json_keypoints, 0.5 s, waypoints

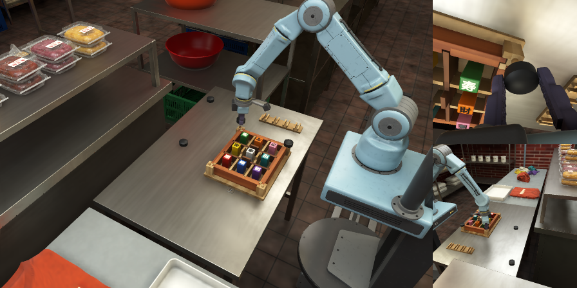R 567 27 99, 1 0 -100, 50 -87 0, 35. Camera 142 1046 938, 35 -67 -66, -88 -48 3
{"arm": {"points": [565.8, 26.6, 218.6, 553.0, 50.5, 98.6, 580.3, 3.1, 98.7]}}

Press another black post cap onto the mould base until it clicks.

{"arm": {"points": [565.2, 30.5, 211.7, 553.9, 49.8, 91.7, 576.4, 10.8, 91.7]}}
